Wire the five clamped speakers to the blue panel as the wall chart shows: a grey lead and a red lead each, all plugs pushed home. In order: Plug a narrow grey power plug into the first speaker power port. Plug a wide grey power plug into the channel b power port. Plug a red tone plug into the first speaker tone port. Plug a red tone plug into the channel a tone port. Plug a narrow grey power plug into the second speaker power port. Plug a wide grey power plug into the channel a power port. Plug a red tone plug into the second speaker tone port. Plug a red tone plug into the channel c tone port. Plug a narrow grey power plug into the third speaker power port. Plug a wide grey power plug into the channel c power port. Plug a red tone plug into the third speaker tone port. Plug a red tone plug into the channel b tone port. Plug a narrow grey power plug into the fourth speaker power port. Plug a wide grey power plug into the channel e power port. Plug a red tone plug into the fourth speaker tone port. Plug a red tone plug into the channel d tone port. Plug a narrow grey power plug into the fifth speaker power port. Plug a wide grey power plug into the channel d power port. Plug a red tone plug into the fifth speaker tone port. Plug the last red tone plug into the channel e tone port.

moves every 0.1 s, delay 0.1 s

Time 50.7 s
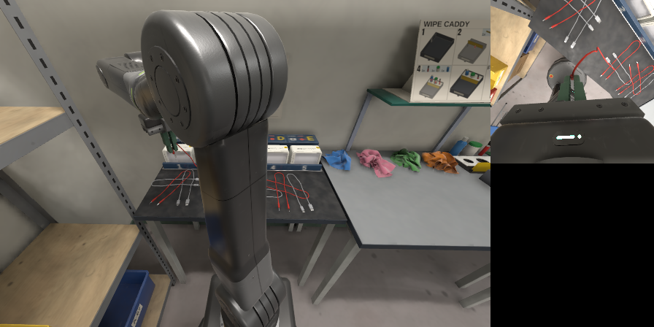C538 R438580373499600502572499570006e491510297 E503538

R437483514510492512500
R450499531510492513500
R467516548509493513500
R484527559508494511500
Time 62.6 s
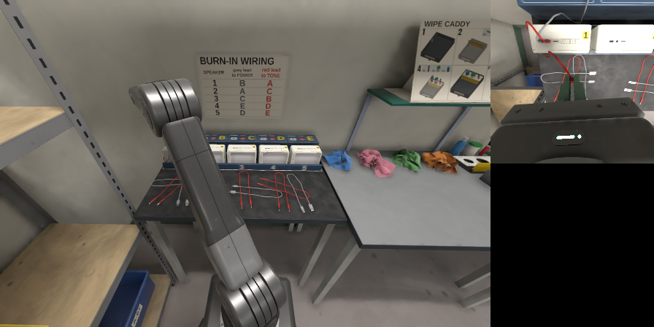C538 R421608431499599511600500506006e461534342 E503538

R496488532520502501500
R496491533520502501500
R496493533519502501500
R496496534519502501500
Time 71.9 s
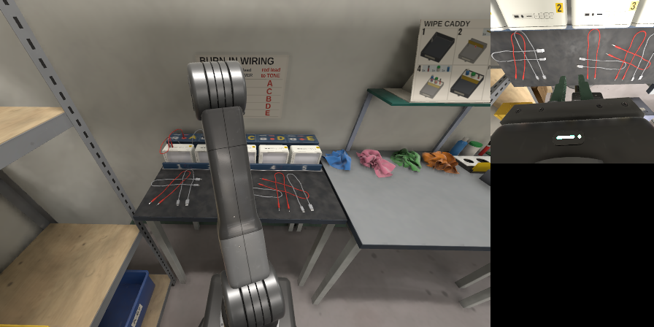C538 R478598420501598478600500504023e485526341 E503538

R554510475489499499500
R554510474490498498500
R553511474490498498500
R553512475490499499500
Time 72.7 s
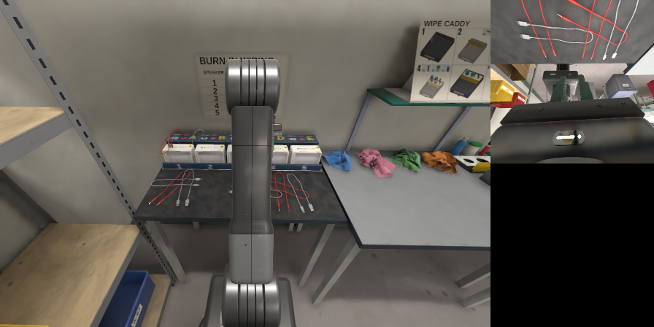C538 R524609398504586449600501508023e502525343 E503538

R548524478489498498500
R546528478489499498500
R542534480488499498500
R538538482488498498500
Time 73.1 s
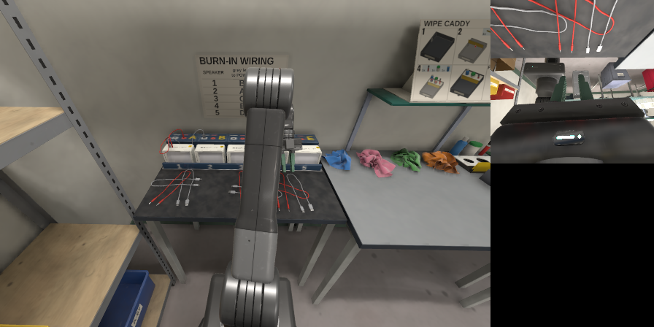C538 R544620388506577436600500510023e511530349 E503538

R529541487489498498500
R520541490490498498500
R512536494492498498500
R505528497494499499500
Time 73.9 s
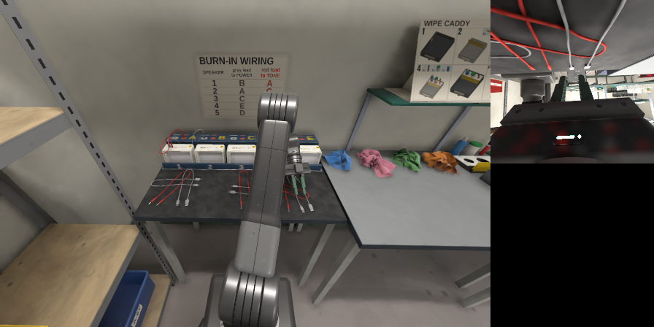C538 R557644383510562422599500513023e520547366 E503538

hold
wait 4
R498500499
hold
hold
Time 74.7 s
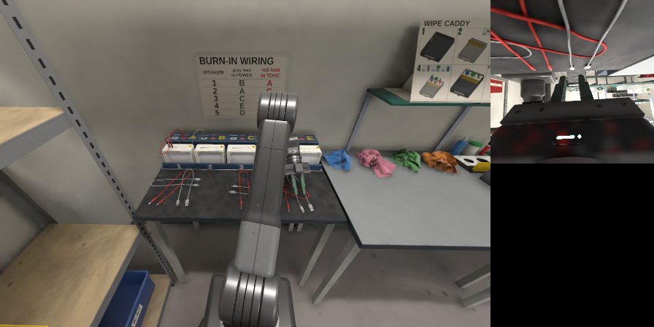C538 R556644383510562422599500513023e520547366 E503538

hold
R501505488500499500500
R502511478500498500500
R502513476
R502514480500499499500
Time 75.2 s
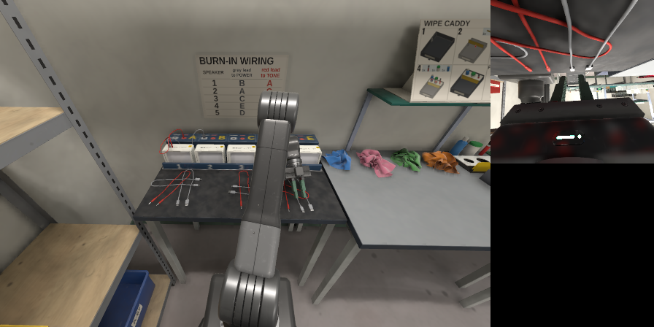C538 R557647378511562422599500514023e520546365 E503538

R501513487
R500510493500499500500
R500505497
hold
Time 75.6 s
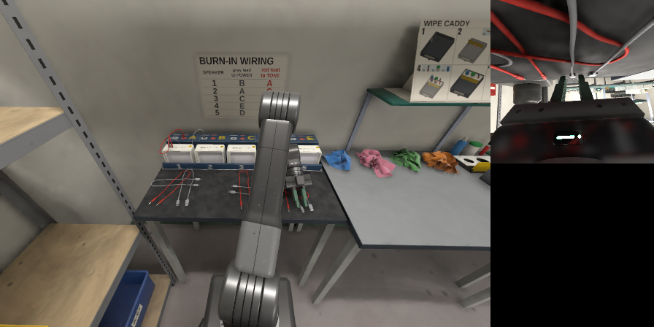C538 R557652372513561422599500516023e521546365 E503538

hold
R500499499500500500477
hold
hold
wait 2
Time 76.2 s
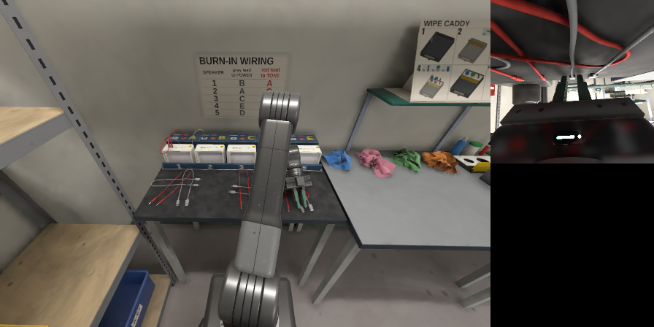C538 R558653372513561422599500516011e521547365 E503538

hold
R499500499
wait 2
R489488499503500500500
R477477499506501501500
R466470498508501501500
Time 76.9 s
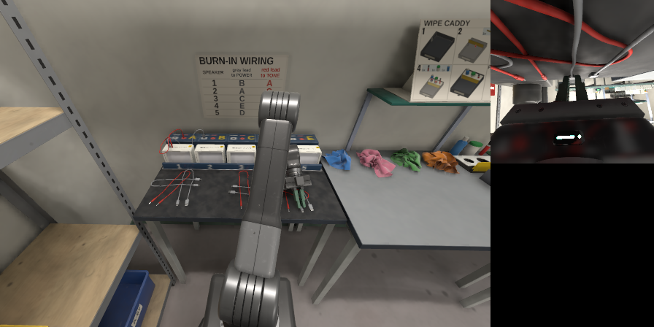C538 R555651372513562423599500516011e519545364 E503538

R459469499509501501500
R455470499510502502500
R453472498510502502500
R451475498510502502500
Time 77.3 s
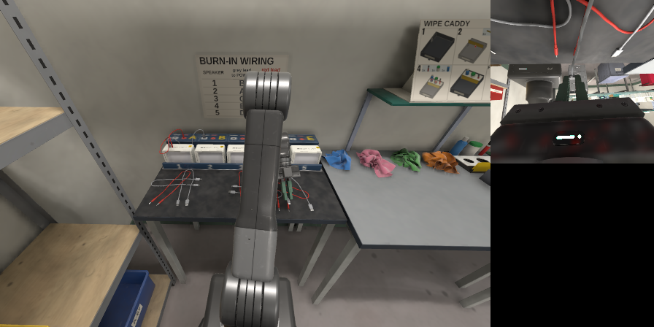C538 R539638372511573432599499514011e509531350 E503538

R449477499511502502500
R449478499512502502500
R448479499512502502500
R448481499512502503500
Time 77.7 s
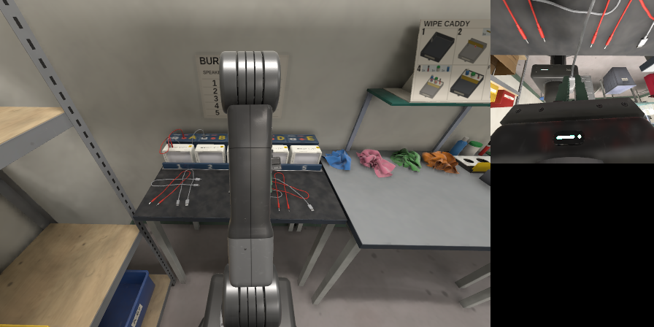C538 R517628372508583445599499512011e499520333 E503538

R448482499512501503500
R447482499512501502500
R447483499512502502500
R447484499512502502500
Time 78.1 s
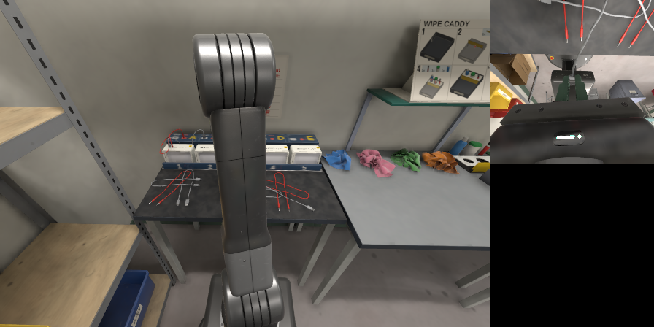C538 R494620372505592461599499510011e494514317 E503538

R447484499512502502500
R446484499512502502500
R446484500512502502500
R447484500512501502500
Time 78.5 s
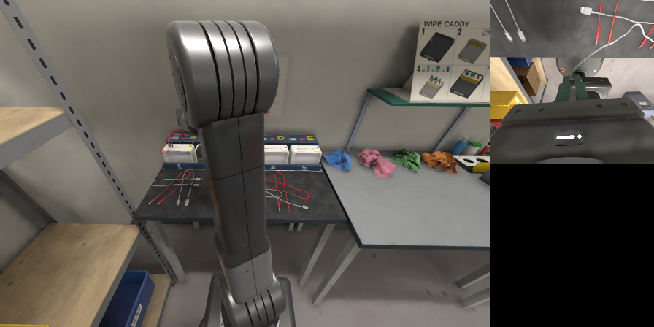C538 R471613371502598478600499508011e492511306 E503538

R447484500513501501500
R446484501513502501500
R446484503513502502500
R447485509514502502500
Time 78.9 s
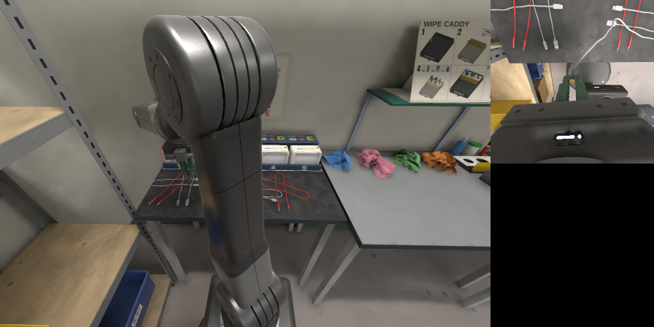C538 R447606371501600497600499505011e490511300 E503538

R452487516515502501500
R469492532516501501500
R488497549516501502500
R504502557514501501500
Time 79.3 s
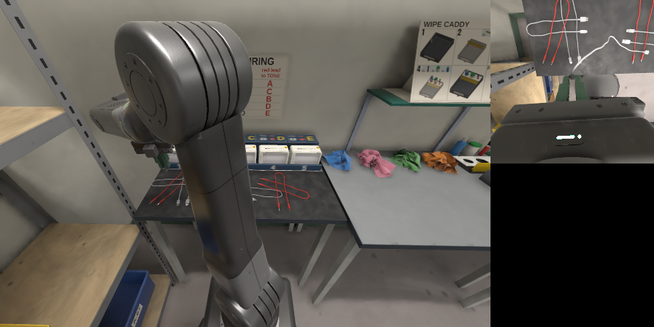C538 R428600379501598519600499503011e484512302 E503538

R513504558513502500500
R517505557512502500500
R519505556512501500500
R519506556512501500500
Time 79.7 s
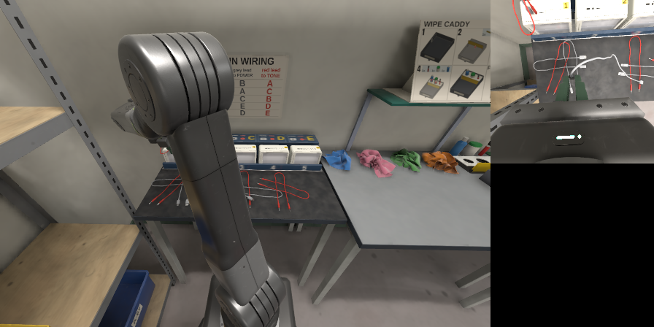C538 R432602403500593537600500500011e479515310 E503538

R518508556512501500500
R518512555511501500500
R517515553511501500500
R516521546509501500500
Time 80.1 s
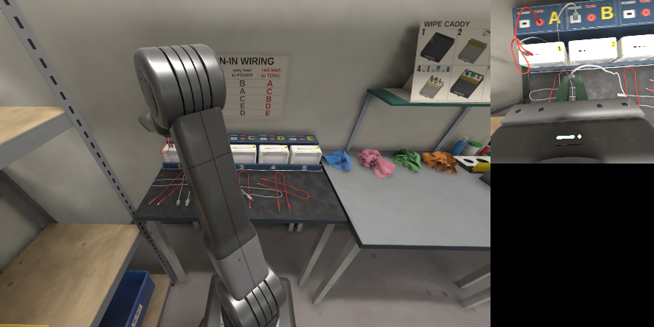C538 R439606427501586551600500499011e476519322 E503538

R513525537507501500500
R509525524505501500500
R506522513503500500500
R504513505
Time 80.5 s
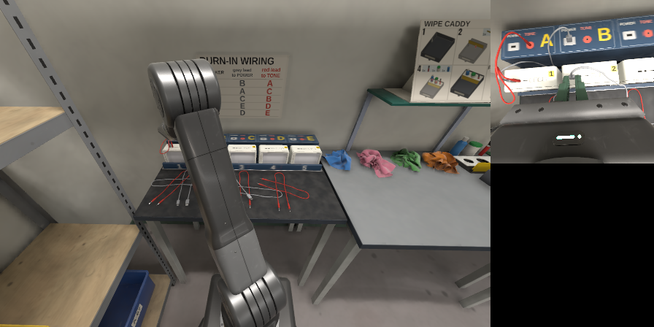C538 R443616443501580559600500497011e473525334 E503538

hold
hold
hold
hold
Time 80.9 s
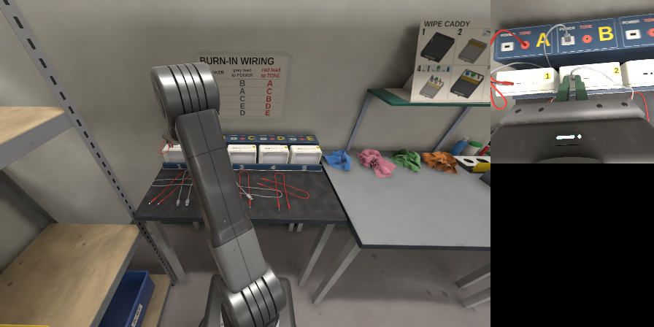C538 R444619445501580560600500498011e472526336 E503538

hold
hold
R501499499
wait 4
R502498499
hold
R502499499
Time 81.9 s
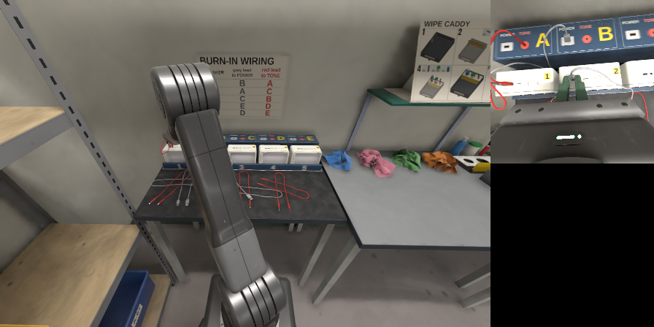C538 R445619445501580560600500498011e472526336 E503538

hold
hold
R501502499501500500500
R501505498
R501506498501500501500
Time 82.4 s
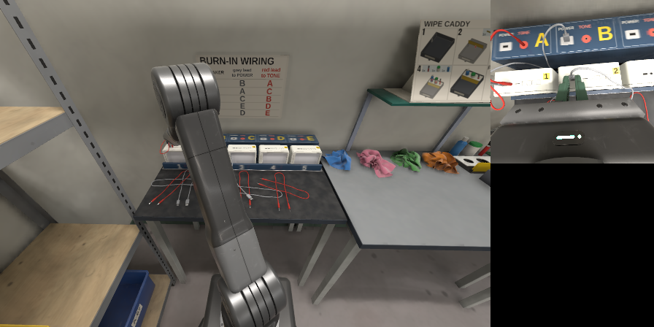C538 R445620445501579561600500498011e472526336 E503538

R501505499
R501505499
R501506499
R501508499
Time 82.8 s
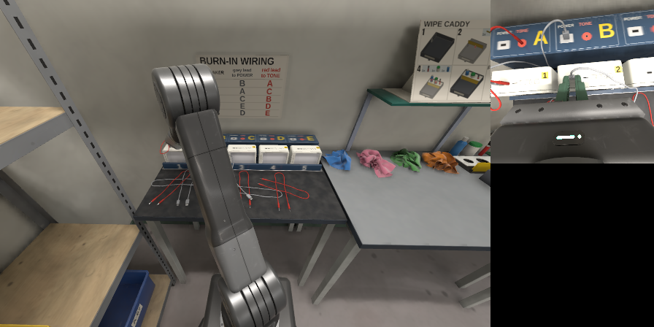C538 R445622445501579562600501498011e472527337 E503538

R501509499
hold
R501506499
hold
hold
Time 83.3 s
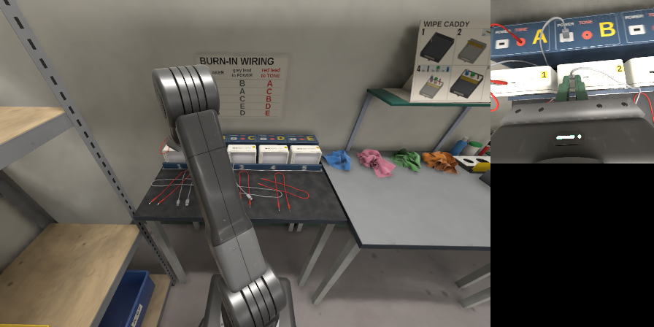C538 R445624445501578562600501498011e472527338 E503538

R502503499
R502501499498500500515
R501500499498501500513
hold
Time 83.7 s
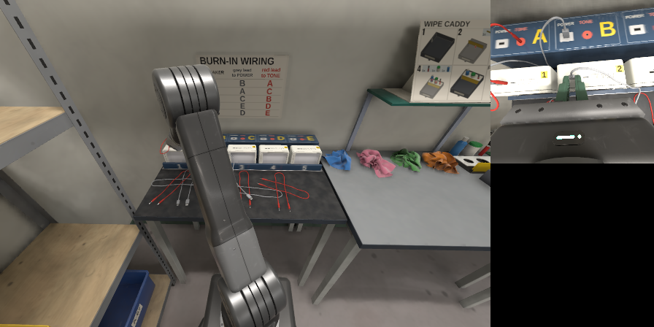C538 R445624445501579562600501498011e472527338 E503538

R501500499500500500500
R501497497
R502489490499500500500
R502479482498500500500
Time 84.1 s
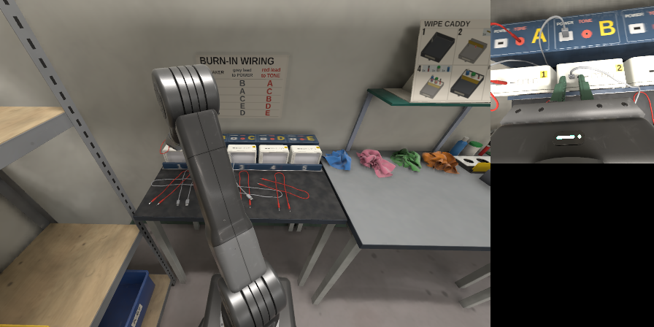C538 R445623444501579561600501497024e472527337 E503538

R503471473495499500500
R504469466490499499500
R506472464486498500500
R507476464484498500500
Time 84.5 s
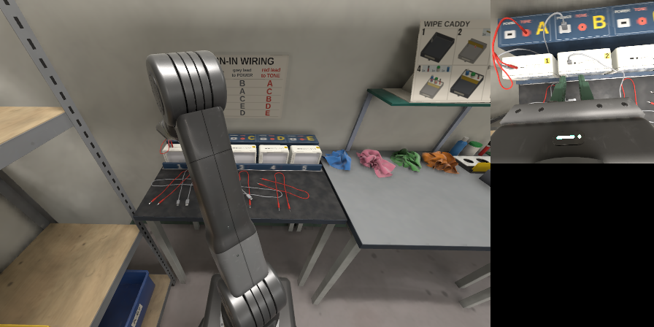C538 R446611432501585552600500498024e476521327 E503538

R508481465482498500500
R507484467482497500500
R508487468482497499500
R508490468482497499540
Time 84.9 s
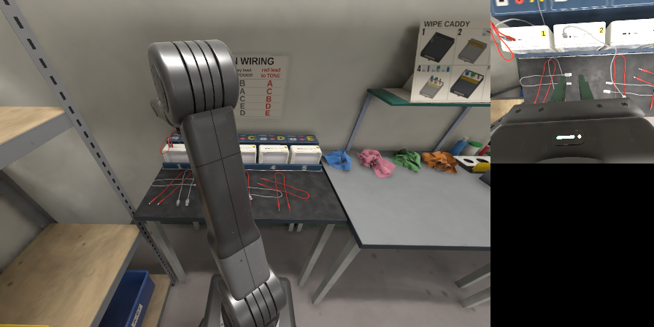C538 R449603417499596529600501502024e481517320 E503538

R508492468482498499540
R509493469482498499540
R509495470482498498540
R508498471482497498540
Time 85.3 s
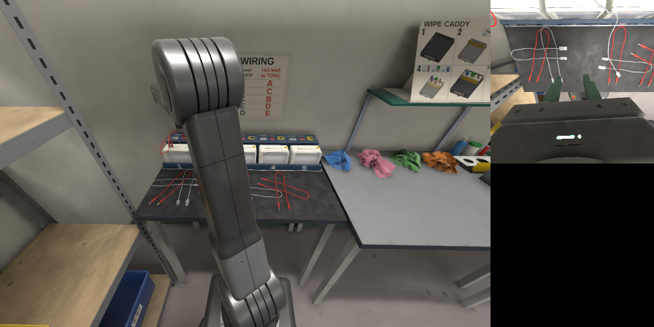C538 R452600404499600503600500506053e483516318 E503538

R507502475483497499540
R506505480484498499540
R505509486487499498540
R503510492490499498524
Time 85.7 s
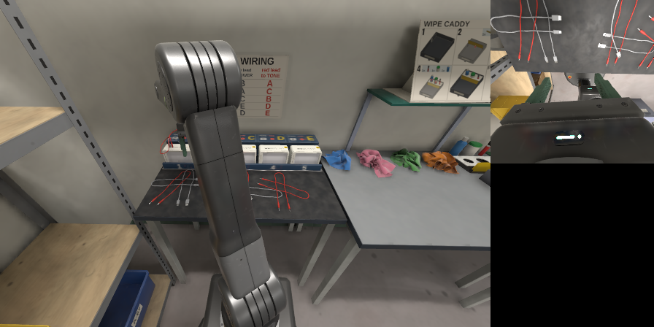C538 R454602394502598479600500510097e482517321 E503538

R502506496494499499500
R501502499
hold
hold
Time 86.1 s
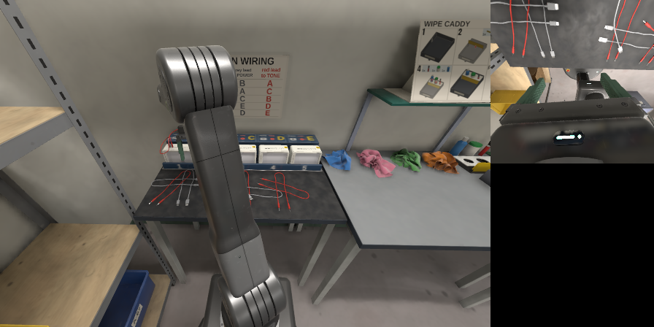C538 R455604393503596472599500511110e481519325 E503538

hold
R494506499495500500460
R487513498490500499460
R481521499487500498460
R479525498486500498460
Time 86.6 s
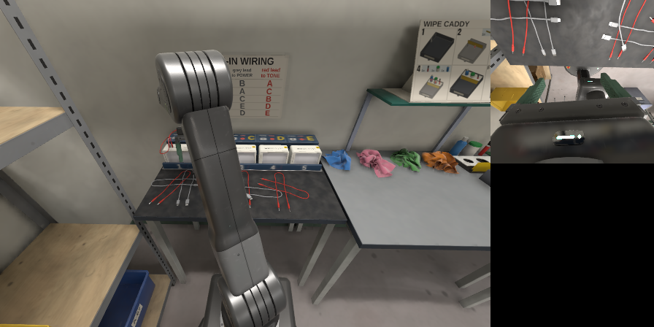C538 R452607393504594465599500511107e478521330 E503538

R478531498485500499460
R478534498484500499460
R480538498485500498480
R483540498487500499500
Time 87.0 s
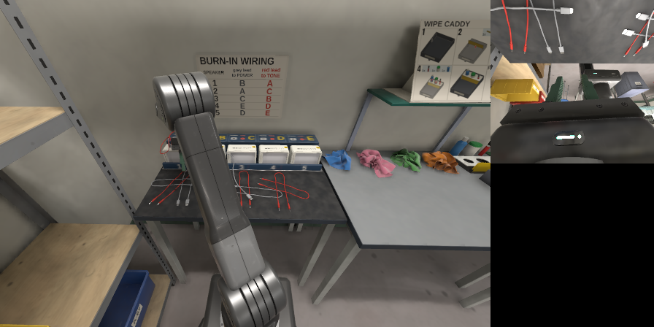C538 R442620392506583445599500511027e467533345 E503538

R488539498489500499500
R492536499491500499500
R496531499494501500500
R499524499496501500500
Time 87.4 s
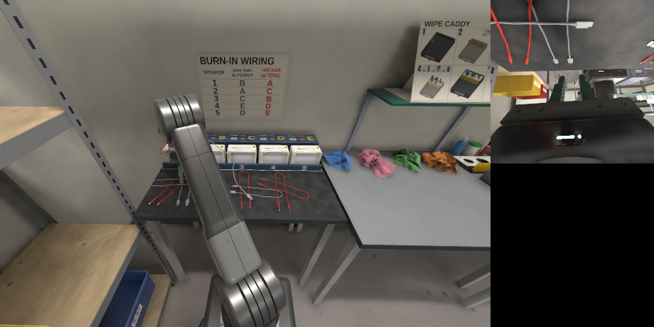C538 R436638392509572431599499512026e459548357 E503538

R501512499
hold
R501499499
hold
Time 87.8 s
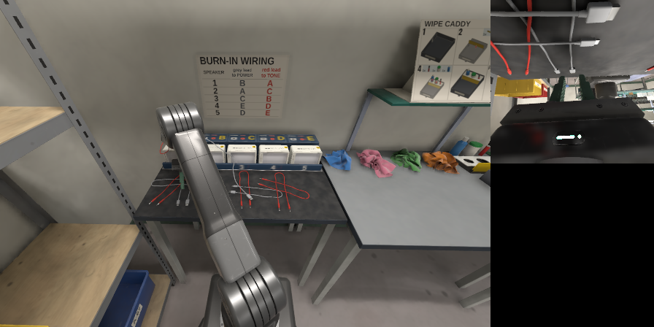C538 R436644392508569428599500511026e457552360 E503538

hold
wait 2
R507486500503496501500
R515474500506493501500
R526468500507491501500
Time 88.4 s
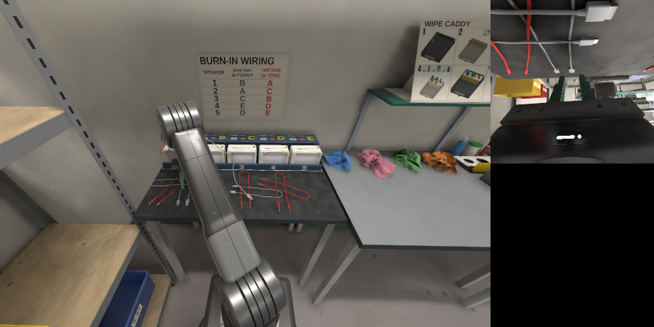C538 R437642392509571430599500513026e458551359 E503538

R535470501507489501500
R543474502505489501500
R547480502502490501500
R550487503500490500500
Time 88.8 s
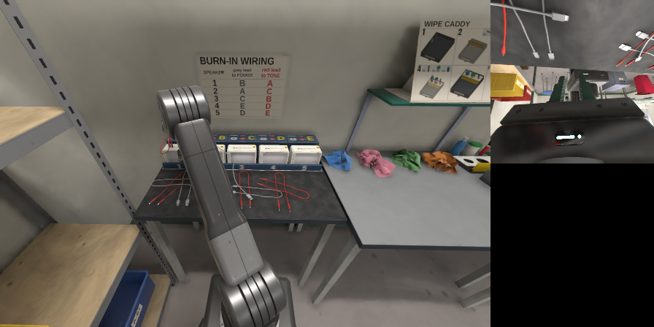C538 R451630393518577439596500528026e466539351 E503538

R551493503499490499500
R552499503497490498500
R552504503496491498500
R550511503495491497500
